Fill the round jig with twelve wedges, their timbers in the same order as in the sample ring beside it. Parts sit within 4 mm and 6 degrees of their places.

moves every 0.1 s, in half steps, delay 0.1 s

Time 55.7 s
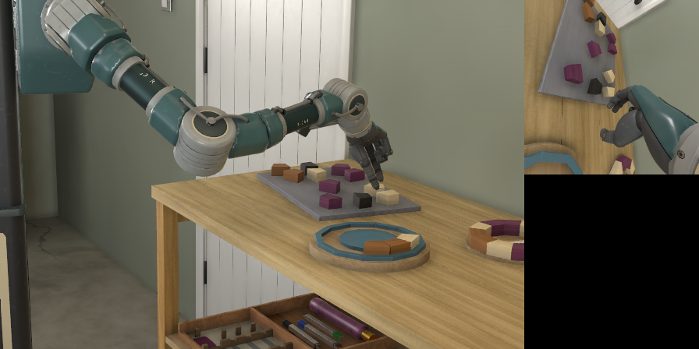C515 R562622695541591493516501599041t515518624i523575625m507575625r490540566l478539559e476589625

R512506623502510500500
R511510617500510500500
R511512608500508500500
R508512589500508498500
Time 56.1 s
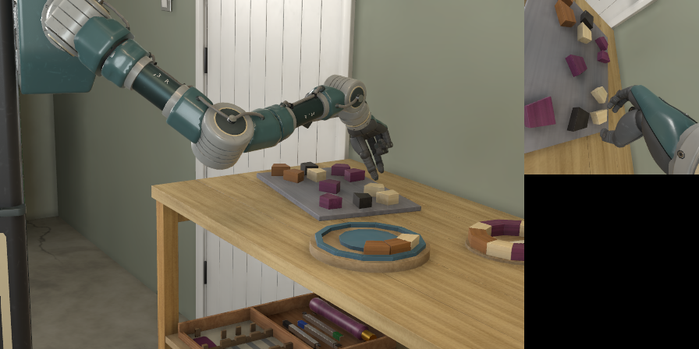C515 R565623719539591491522500598041t515518624i523575625m507575625r490540566l478539559e482590645

R506514571500506498500
R503514546
R501512527500502500500
R498508510
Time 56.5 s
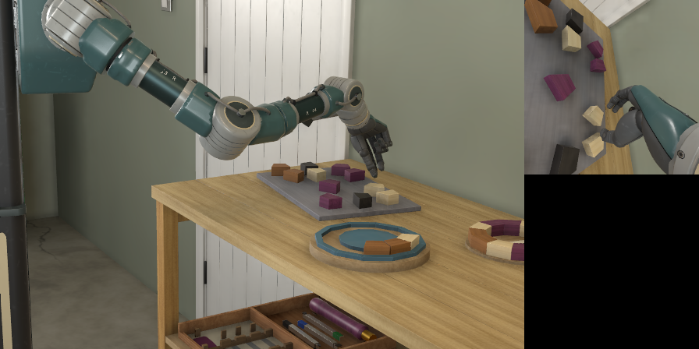C515 R566626734539591489526500596041t515518624i523575625m507575625r490540566l478539559e484590658

R497504504
hold
hold
hold
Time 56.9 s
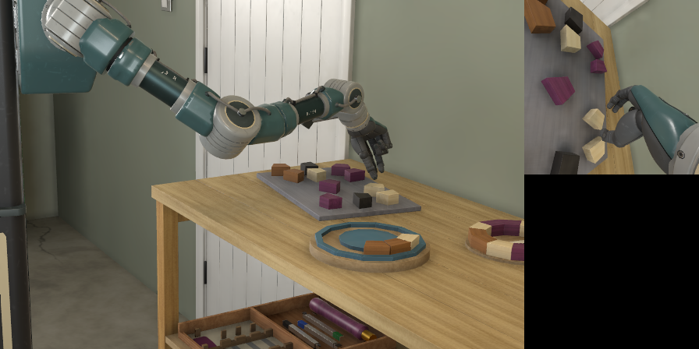C515 R567628735539591489527500596041t515518624i523575625m507575625r490540566l478539559e484590660

R496510501500502500500
R494524499t500502500i500498500m500498500
R494534499t500503500i500499500
R496530499t501510499i500496500m499495499r500500498l501500498
R498524502t500502500i500499500m500499500r500500501l501500500
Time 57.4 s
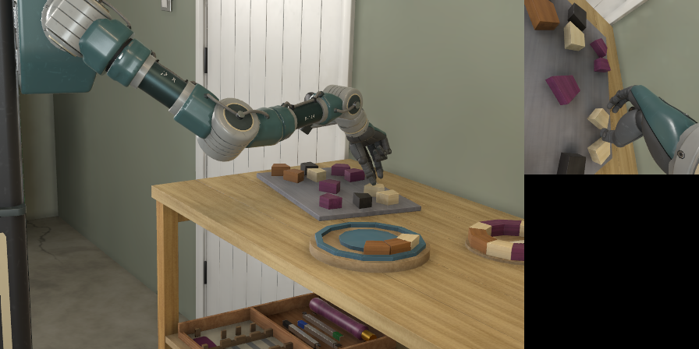C515 R566632735539591488528500596039t515520624i523574625m507573625r490540566l478539559e483591660

R498520502t500499500m500501500r500500501
R496512501r500500501
R496506501
hold
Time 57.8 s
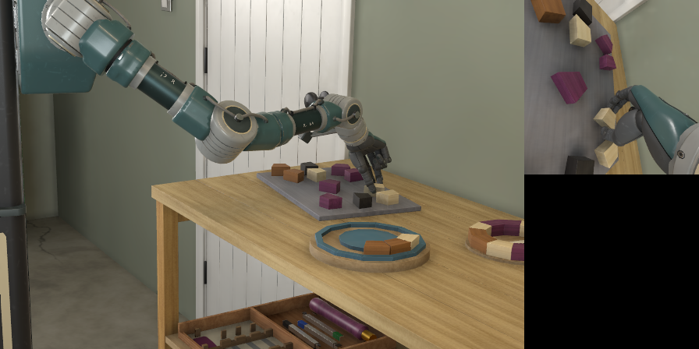C515 R566636735539591488528500596036t515522624i523573625m507573625r490540566l479539559e482592661

Rt500503500i500498500m500497500
Rt500505500i500496500m500495500
hold
Rt500504500i500496500m500495500
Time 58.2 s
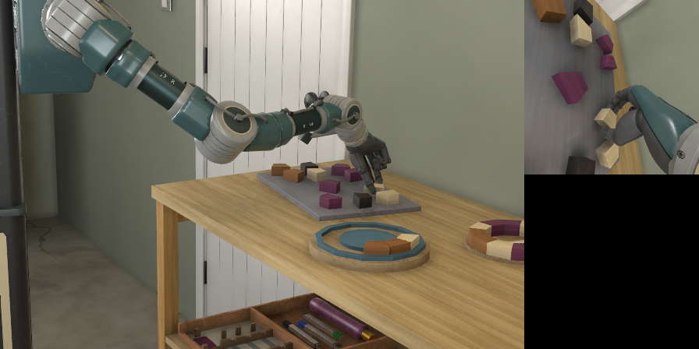C515 R566637735539591488528500596031t515524624i523570625m507570625r490540566l479539559e482592661

Rt500499500i500496500m499500500
Rt500501500i501500500m500499500
Rt501509498i500498499m500497498r500500499l500500499
Rt502518496i499495499m500493498r500500497l500500497
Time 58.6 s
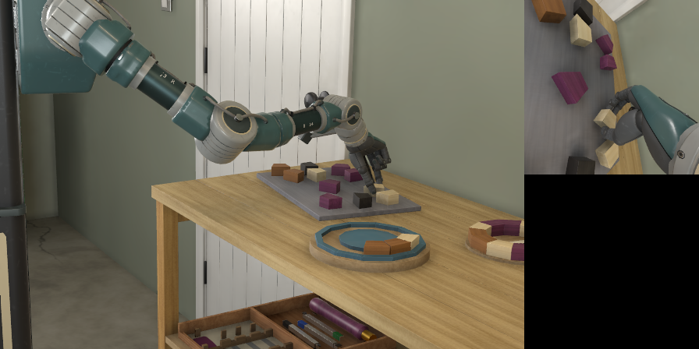C515 R566636735539591488528500596030t515523625i524569625m506569625r490540566l479539559e482592661

Rt502521494i499491498m500490497
Rt501519495i499491498r500500497
Ri499489497m499489496r500500497l501501498
Rl501501498
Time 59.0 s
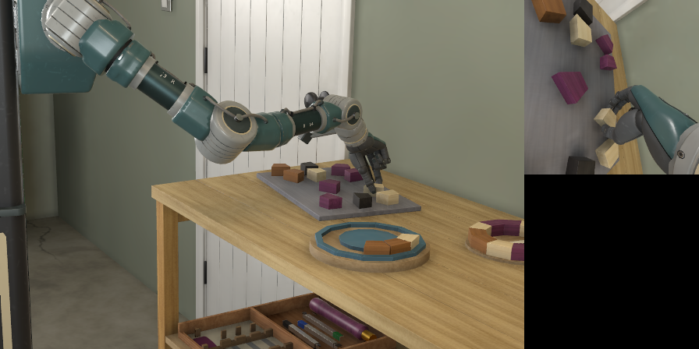C515 R566636735539591489528500596027t515527624i524569625m507568625r490540563l479539557e482592661

Rr500500497l501501498
Rr500500497l500500498
R496494501
R496486501r500501497l500500498
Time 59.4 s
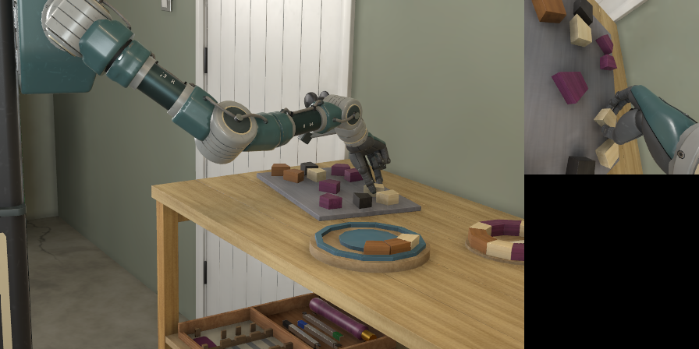C515 R566636735539591488528500596027t515526624i524568625m506568625r490540559l479540554e482592661

R498474500
R498460500
R495456487500502500500r500501499l500501499
R488462461
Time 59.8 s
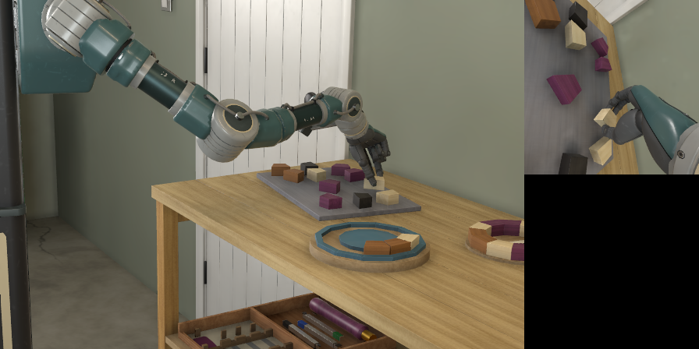C515 R566631735539591489528500596027t515526624i524568625m506568625r490541557l479540552e483591660

R482472429498504502500
R474480405496506501500r499501499l500501499
R473486392496506501500
R472492388496506501500
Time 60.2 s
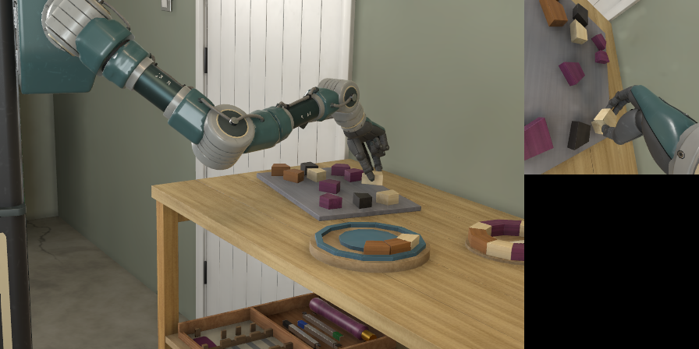C515 R563626720538591486531502595027t515526624i524568625m506568625r490542556l478542551e482592648

R473492390496506501500
R471494390495506503500
R473494390495506503500
R474496389496506501500
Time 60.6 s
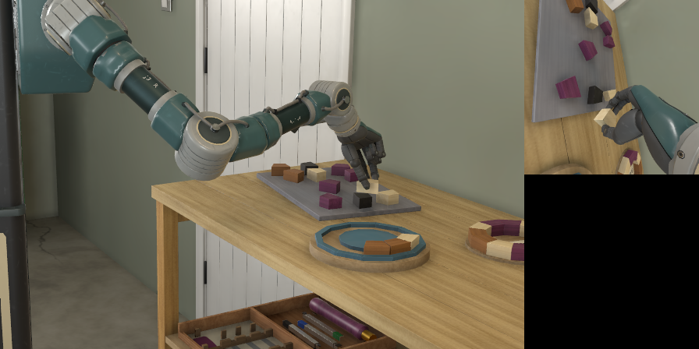C515 R558625697537591482535505594027t515526624i524568625m506568625r490542556l478542551e475592629

R473496390496506501500
R471498390496506501500
R471498390495506503500e457462420
R472500388495506503500
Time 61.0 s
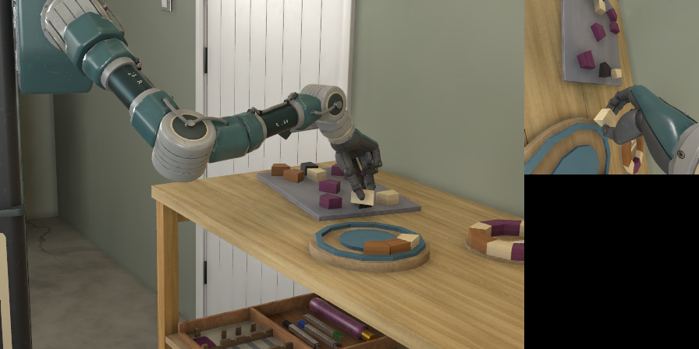C515 R553624674535591478539507592027t515526624i524568625m506568625r490542556l478542551e467588612

R474500389496506501500
R473500390496506501500
R475502393496506501500
R476502399495504503500
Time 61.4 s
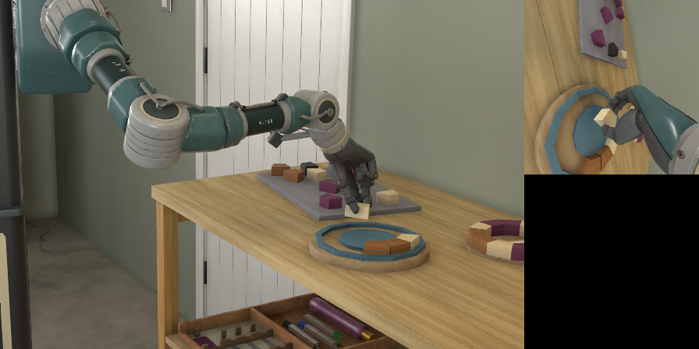C515 R548625651533591474542510590027t515526624i524568625m506568625r490542556l478542551e457579597

R477504412496504501500
R482504429496504501500
R484506448
R489504463498502502500
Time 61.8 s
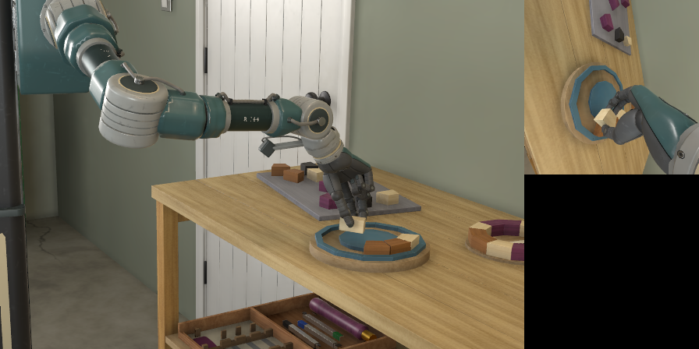C515 R545626634532590471544513589027t515526624i524568625m506568625r490542556l478542551e450568587

R493504476
R495504487
hold
R496500499
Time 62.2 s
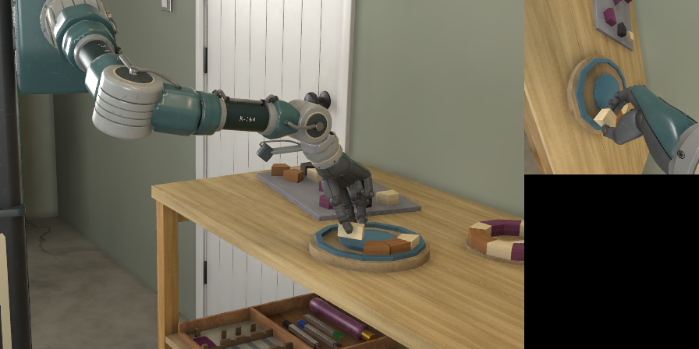C515 R544627629531590470545514588027t515526624i524568625m506568625r490542556l478542551e448565585

hold
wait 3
R497510504500502500500
R497522505498504500500
R498528508
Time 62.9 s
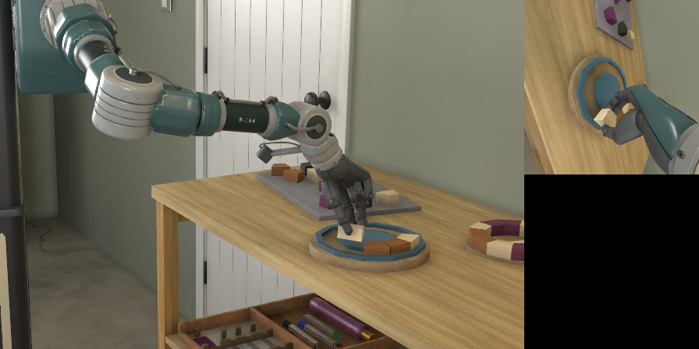C515 R544628629530590470546514588027t515526624i524568625m506568625r490542556l478542551e448565585

R502524509
R504516509500500500500
R503510507
R502504509502500498500
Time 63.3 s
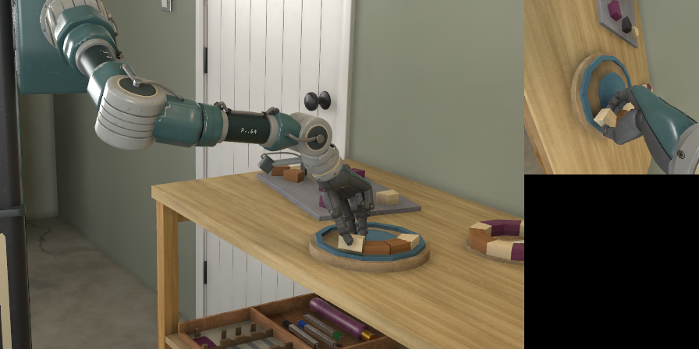C515 R545633630530590469546515587027t515526624i524568625m506568625r490542556l478542551e449569587

R502502509505500497500
R499502504511500494500
R496502499516500491500
R495502497516500491500t501520494m500491497r500501500
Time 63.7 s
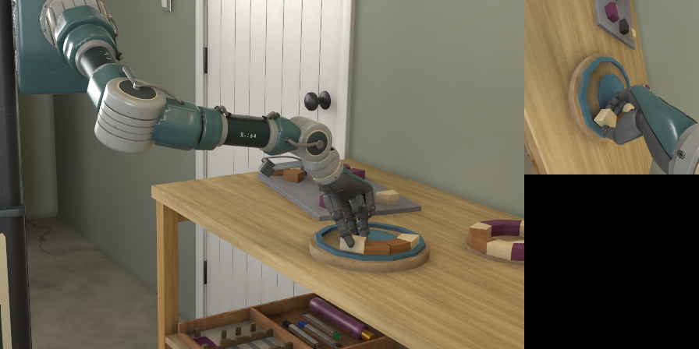C515 R545634631532591474547509588027t515526624i524568625m506568625r490542556l478542551e449570587

R495502495512500492500
R495502497
R496500499t501515496i499493498m500493498
R496500501t500505499i500498499m500497499
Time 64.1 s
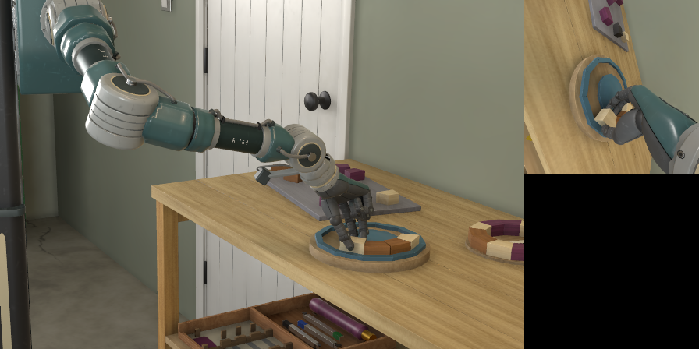C515 R545635631536591480547500588027t515526624i524568625m506568625r490543556l478542551e446568585

Rt500499500i500501500m500501500
Rt500499500i500501500
Rt500498500i500502500m500502500
Rt500498500i500503500m500502500
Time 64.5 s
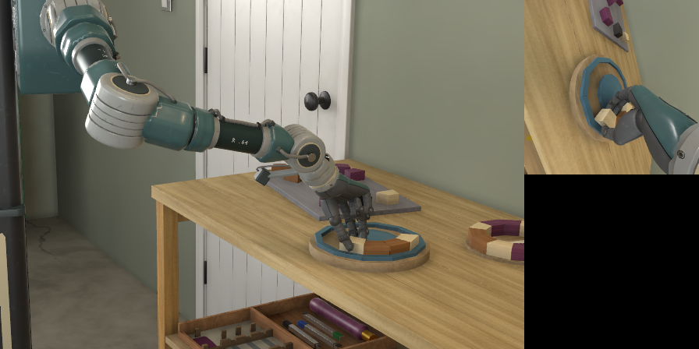C515 R545635630536591480547500588030t515524624i524569625m506569625r490543556l478542551e446568585

Rt500495500i500506501m500505500r500499501l500499501
Ri500507501r500500503
Ri500507501r500499504l500499504
Ri501507500r500497504l501498506
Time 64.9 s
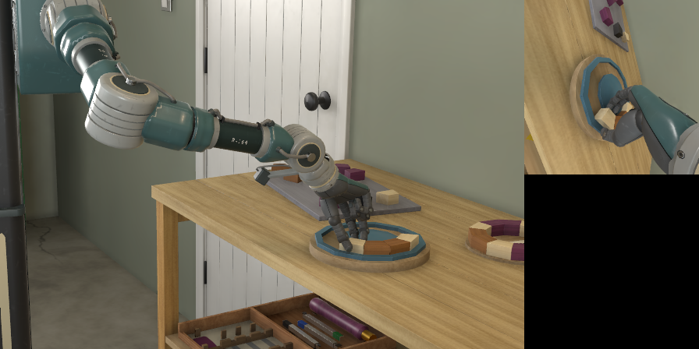C515 R545635630536591480547501588039t515520624i523573625m506574625r490542558l478541552e446568585

Rr500498506
Ri501505500l500500503
Rl500500502
Rr500500502
